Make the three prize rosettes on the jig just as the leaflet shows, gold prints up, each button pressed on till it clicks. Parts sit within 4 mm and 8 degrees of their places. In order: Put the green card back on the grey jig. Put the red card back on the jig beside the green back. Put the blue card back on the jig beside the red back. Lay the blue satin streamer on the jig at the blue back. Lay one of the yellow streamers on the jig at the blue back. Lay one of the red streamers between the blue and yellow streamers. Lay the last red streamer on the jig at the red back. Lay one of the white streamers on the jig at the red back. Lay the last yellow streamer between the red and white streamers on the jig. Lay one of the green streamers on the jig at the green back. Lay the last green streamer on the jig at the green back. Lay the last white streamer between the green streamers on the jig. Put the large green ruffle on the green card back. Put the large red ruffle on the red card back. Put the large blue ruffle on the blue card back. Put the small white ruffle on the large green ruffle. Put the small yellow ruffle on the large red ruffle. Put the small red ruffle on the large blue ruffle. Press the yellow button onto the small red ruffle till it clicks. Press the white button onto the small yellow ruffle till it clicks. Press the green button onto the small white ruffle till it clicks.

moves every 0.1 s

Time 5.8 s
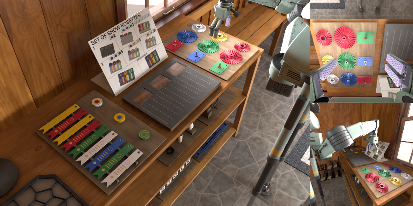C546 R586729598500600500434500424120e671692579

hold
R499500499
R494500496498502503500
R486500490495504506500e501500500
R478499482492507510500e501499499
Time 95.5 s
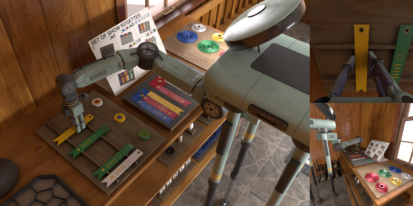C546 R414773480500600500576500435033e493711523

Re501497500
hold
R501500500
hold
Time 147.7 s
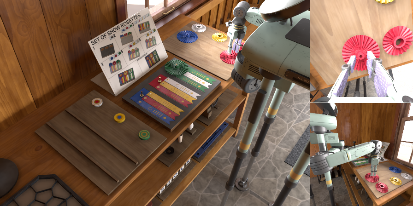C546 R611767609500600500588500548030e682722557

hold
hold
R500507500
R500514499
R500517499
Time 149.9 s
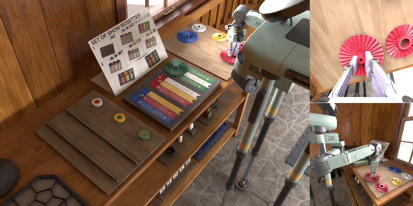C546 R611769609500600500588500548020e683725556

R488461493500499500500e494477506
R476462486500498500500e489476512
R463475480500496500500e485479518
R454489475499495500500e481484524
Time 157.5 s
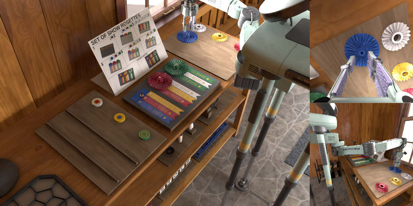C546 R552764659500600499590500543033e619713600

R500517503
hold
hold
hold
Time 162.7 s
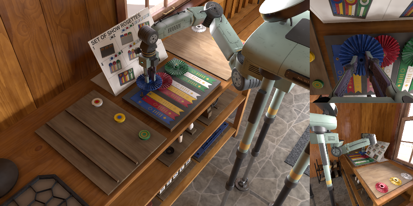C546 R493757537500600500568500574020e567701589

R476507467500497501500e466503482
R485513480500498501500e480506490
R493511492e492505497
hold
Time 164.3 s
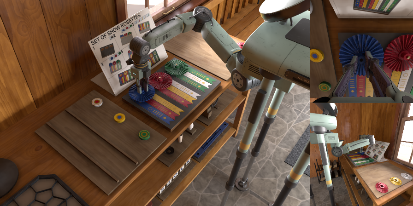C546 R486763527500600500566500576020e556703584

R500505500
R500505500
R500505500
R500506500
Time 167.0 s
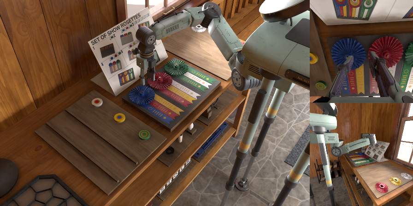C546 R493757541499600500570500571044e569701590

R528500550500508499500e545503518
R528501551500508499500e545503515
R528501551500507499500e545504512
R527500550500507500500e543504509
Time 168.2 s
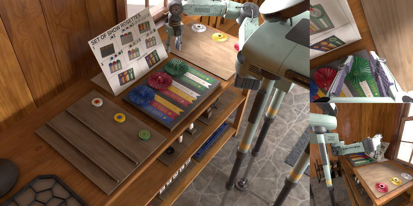C546 R528756603500600499590501544044e618707598

R527500550501508500500e518505498
R527500550501507500500e517503497
R528500551501508500500e515502497
R528500551500508500500e509503499
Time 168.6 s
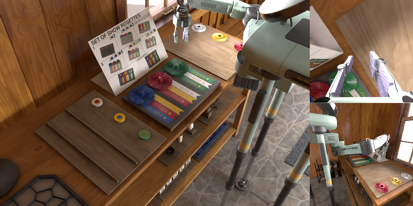C546 R539756624500600500594501534044e625708597

R527501550500508500500e506505500
R527501550501508499500e503503500
R527500550501507499500e500501500
R527500550501507500500e497501501
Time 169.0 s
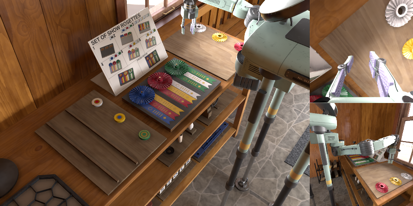C546 R551757645500600499597500523044e626710597

R527500549501508500500e494504502
R527500550501508500500e489504503
R526500550501508500500e483503504
R525502550501507500500e476503505
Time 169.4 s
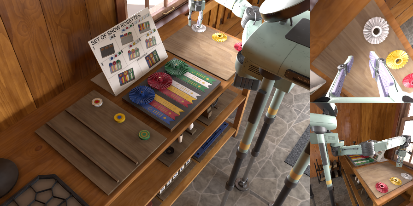C546 R562757665499600499599501512044e622711599

R525509549501507499500e470507505
R522517542501506499500e467509506
R514524529501505499500
R506526514
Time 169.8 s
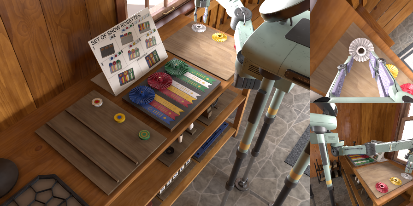C546 R572763682500600498600500503044e609715601

R500518504
hold
hold
hold
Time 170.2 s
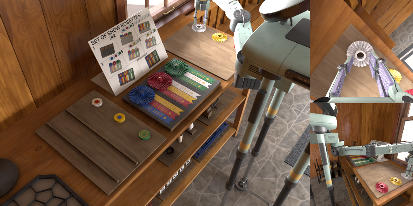C546 R572767683500600499600500503044e610717602

hold
R499507500
R498514499
R498517499
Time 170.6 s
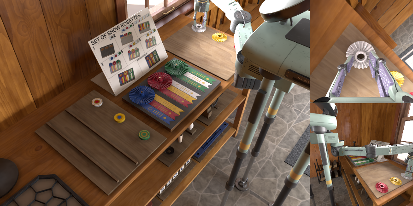C546 R572771683500600500600500503044e610719602

R499514499
R499508500
hold
hold
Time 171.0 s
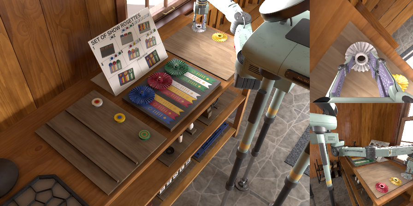C546 R571774683500600500600500503044e611721602

R500499500500500501485
hold
hold
hold
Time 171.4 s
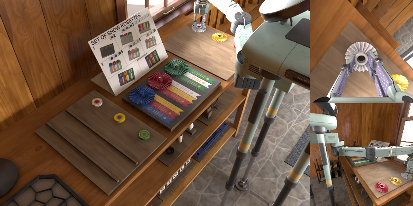C546 R571773683499600500600501503034e611721602

hold
hold
R500500500500500500495
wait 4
R500487500
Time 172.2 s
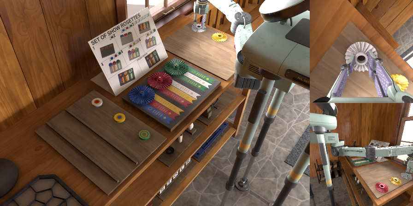C546 R571773683499600500600501503033e611721602

R500472498
R496461489501497500500
R491460478500495499500e516478493
R486473465500492499500e526480493
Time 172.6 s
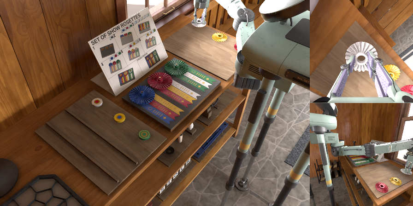C546 R570760678500600501600500506033e614714601

R482487454499490500500
R481497448499488501500
R480499447498488501500e527498493
R480501448498488500500e519496494
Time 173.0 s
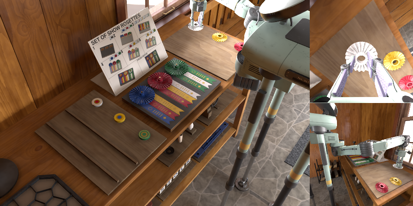C546 R562756659500600501598500521033e627711597

R480501448499488500500e515497495
R480501447499487500500e514499495
R480500448499488500500e508499497
R479500447498488500500e505499498
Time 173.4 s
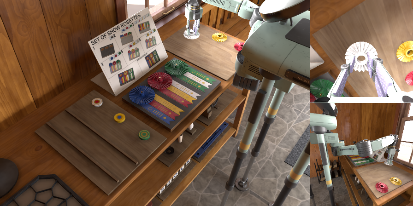C546 R554757638500600501593499538033e633710595

R478500448499488500500e502499499
R479500448499488500500e499498500
R479500447499487500500e495498501
R480500448499488500500e492498502
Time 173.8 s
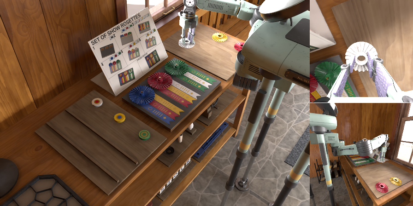C546 R546756616500600501585499553033e632708595

R479501449499488500500e489498503
R479500449499488501500e486498504
R480500449499488500500e483499505
R480501448499488500500e479497505
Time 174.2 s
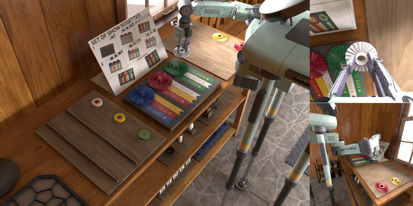C546 R537756595500600501574499567033e627707597

R480503451499488500500e477495504
R486510465499492500500
R492516480499496500500
R497513492
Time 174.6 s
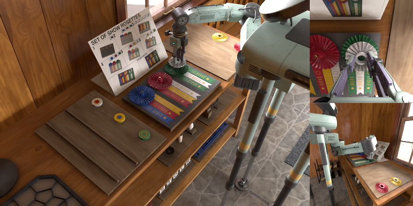C546 R531760580501600500566499575033e619707598

R499505498499499501500
hold
R500500500
hold
hold
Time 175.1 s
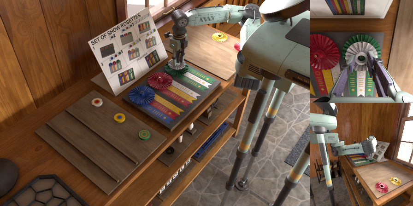C546 R531762580500600499565501576033e619708599

hold
R500501500
R500503501
R500504501
R500504500
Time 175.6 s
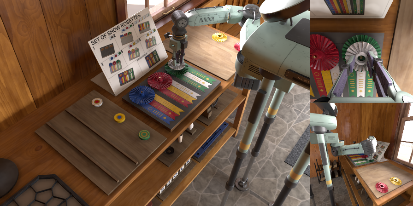C546 R531763580500600499565501576033e619709599

R500503500
R500503500
hold
R500502500
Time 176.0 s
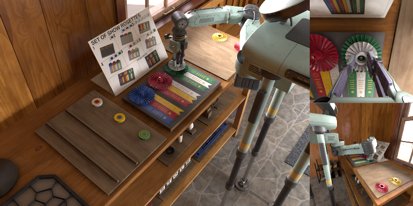C546 R531764580500600499565501576033e619710599

R500502500501500500500
hold
R499502500
R500504500
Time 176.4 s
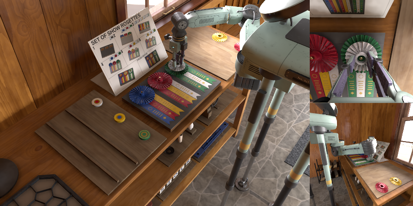C546 R531765580500600500565500576033e619710599

R500505500
R500506500
hold
R500502500
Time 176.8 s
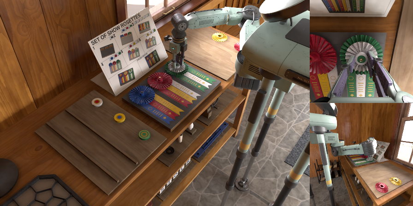C546 R531767580500600500565500576033e619711599

hold
hold
R500500500500500500510
hold
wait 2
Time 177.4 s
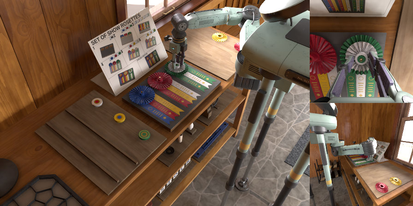C546 R531767580500600500565500576044e619711599

hold
hold
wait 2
R503487503500501500500e503491497
R507474507500502500500e508486495
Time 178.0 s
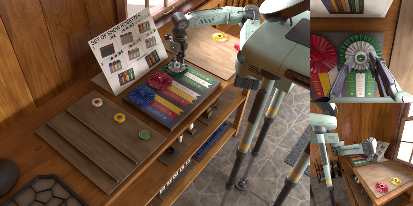C546 R531763581500600500566500575043e620710599

R518473519500505500500e521490493
R529482532500507500500e532497491
R535491540499509500500e538503490
R537497542499510500500e537505489
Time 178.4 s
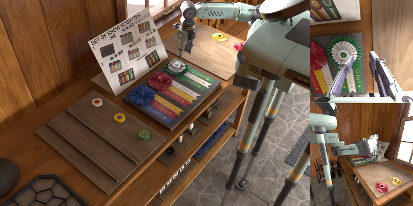C546 R543756593499600499573501568043e631708595

R538500541500510499500e535505488
R538500542501510499500e531505488
R538500542501510499500e528505488
R538500542500510500500e525505488
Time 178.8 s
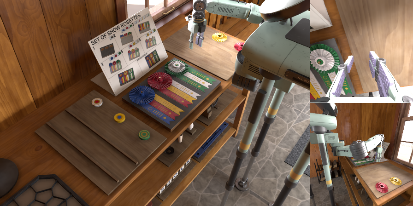C546 R559757611500600500582500557043e644710591

R538501542500510500500e522505489
R538500542500510500500e518503490
R538500542501510499500e516503491
R538500542501510499500e512503493
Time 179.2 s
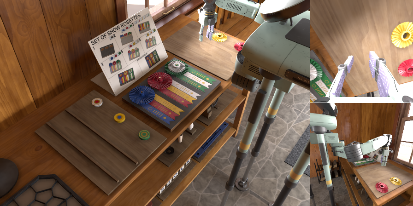C546 R575757628500600500590500545043e653712586

R538500542501510499500e508501495
R537501541500509500500e506501496
R537500542501510500500e504503498
R536501541501510500500e501502500
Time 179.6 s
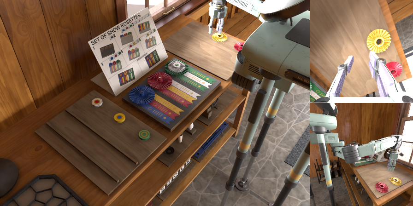C546 R590757645499600499595501531043e655713585

R534509539501509499500e499503501
R532518535501508499500
R520525523501505500500
R508525511
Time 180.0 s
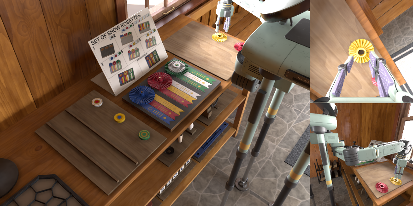C546 R602764657499600500597501522043e655717585

R501517503
R499506500500500499500
hold
R499500500
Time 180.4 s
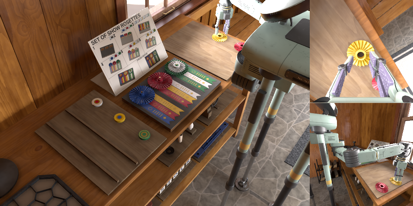C546 R601767657500600500598500522043e655719586

hold
hold
R499507500
R498514501
R498517501e501506500
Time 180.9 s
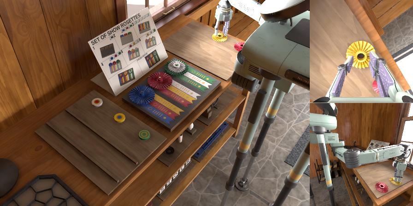C546 R601771658500600500598500522043e655721586

R498514500
R500507499
R500503500
hold
R500500500500500501486
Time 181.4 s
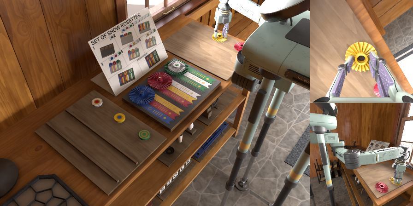C546 R601774658500600500598500522043e655722586

hold
hold
hold
hold
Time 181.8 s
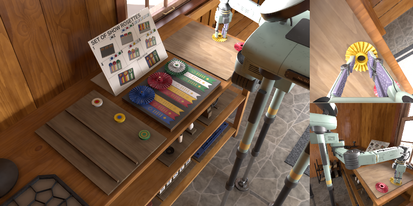C546 R601773657500600500598501522034e656722586

hold
R500500500500500500495
hold
hold
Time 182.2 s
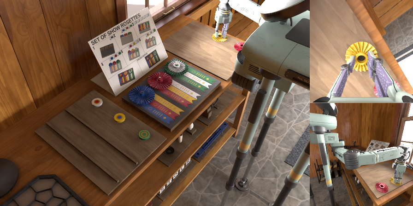C546 R601773657499600500598501522033e656722586

hold
hold
R499485500
R498470498
R491460490501498499500e497477498
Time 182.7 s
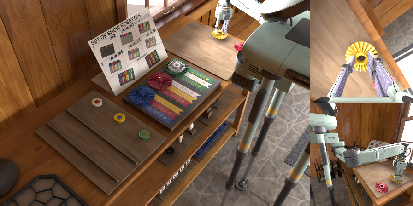C546 R600766657499600500597501522033e655720586

R483462481500497499500e498476496
R473474469500495500500e500485497
R466488461499493500500e501494498
R462498457499492500500e500497499
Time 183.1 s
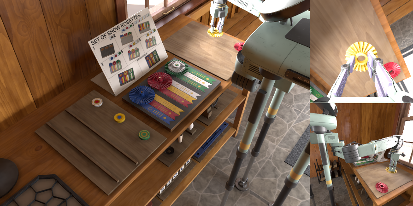C546 R589756644501600501595499530033e655713585

R462500458499493500500e496498502
R461501457499493501500e495499503
R462500457499492501500e492498505
R463500457499492500500e489498507
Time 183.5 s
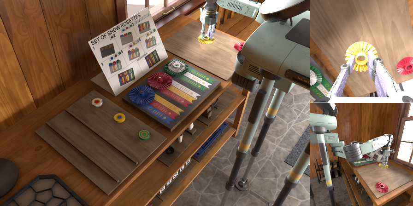C546 R573757626500600500592500540033e653712586

R462500457499492500500e485497509
R461500457500492500500e482496510
R461500457500493501500e480495510
R462500457499493501500e476495511
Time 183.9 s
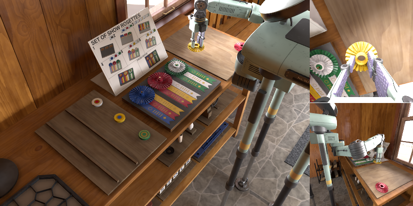C546 R557757608500600501587499550033e646710590

R463500458499493500500e472495512
R462500457499492500500e467495513
R462500458500492500500e466494512
R462500457500492501500e462491510
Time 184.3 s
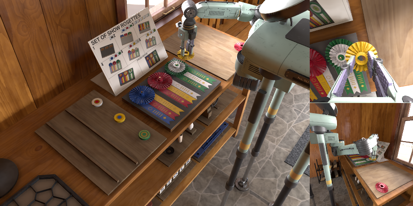C546 R541756591501600501581499559033e633707595

R463500458499493501500e460491508
R462500457499493500500e457493508
R462500457499493500500e453494506
R462500457500492501500e450494503
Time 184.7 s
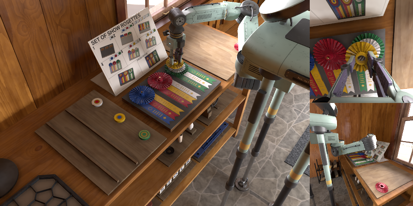C546 R526757573501600500574499567033e615703598

R463500458500492501500e451493500
R462500457500492501500e448493497
R463503459499493500500e451497496
R473510470499495500500e462502496
